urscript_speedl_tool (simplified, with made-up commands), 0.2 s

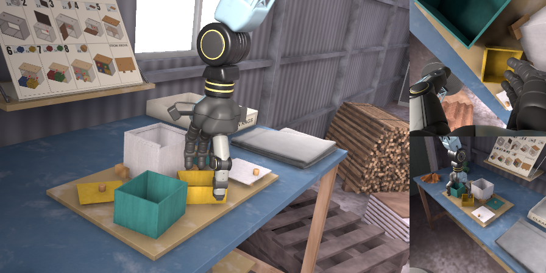R 45 348 757, 0 100 0, -25 0 97, 121, tips 0 -73 176, 30 71 178, 0 71 178, -30 71 178. Camera 1246, 3 33 94, 100 -10 0

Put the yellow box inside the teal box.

speedl(in_tool([0.003, 0.004, 0.009, -0.03, 0.00, 0.09]), a=5)
rq_move(51)
set_thumb([0.000, 0.000, 0.000])
set_index([0.000, 0.000, 0.000])
set_middle([0.000, 0.000, 0.000])
set_ring([0.000, 0.000, 0.000])
